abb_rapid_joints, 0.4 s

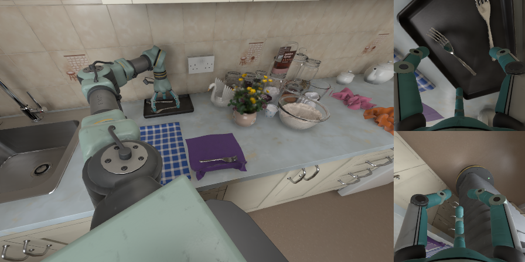R joints 86 43 -72 133 145 -129 -42, 356 -171 1020, 0 0 -100, -100 0 0, 37, tips 0 -26 147, 23 13 146, -24 14 147. L joints 75 91 -76 69 -123 108 13, 314 714 957, 0 -1 -100, 35 94 -1, 125, tips 0 70 147, 61 -35 147, -61 -35 147. Torso joints 376. Base. Head 55 45. Camera 71 69 1413, 40 58 -71, 82 -57 0
T_ROB_R: MoveAbsJ [86.3,42.6,-72.1,133.3,145.0,-129.3,-42.2], vmax, fine, tool0;
T_ROB_R: g_MoveTo 37.5;
T_ROB_R: Set_thumb [0.0,-26.4,146.5];
T_ROB_R: Set_index [23.0,13.4,146.3];
T_ROB_R: Set_middle [-23.5,13.7,146.6];
T_ROB_L: MoveAbsJ [75.1,91.1,-76.5,69.2,-123.5,107.8,13.2], vmax, fine, tool0;
T_ROB_L: g_MoveTo 124.5;
T_ROB_L: Set_thumb [0.0,69.6,146.7];
T_ROB_L: Set_index [61.0,-35.0,147.1];
T_ROB_L: Set_middle [-61.4,-35.3,147.3];
Set_torso [375.6];
Set_base [0.0,0.0,0.0];
Set_head [55.0,44.9];

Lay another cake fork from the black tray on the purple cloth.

T_ROB_R: g_MoveTo 37.1;
T_ROB_R: Set_thumb [0.0,-26.1,146.4];
T_ROB_R: Set_index [23.6,13.9,146.8];
T_ROB_R: Set_middle [-23.5,13.5,146.7];
T_ROB_L: MoveAbsJ [74.9,91.3,-76.6,69.6,-123.0,107.3,15.1], vmax, fine, tool0;
T_ROB_L: g_MoveTo 96.5;
T_ROB_L: Set_thumb [0.0,60.3,146.9];
T_ROB_L: Set_index [44.6,-25.9,146.5];
T_ROB_L: Set_middle [-45.7,-26.5,146.6];
Set_head [54.9,44.9];
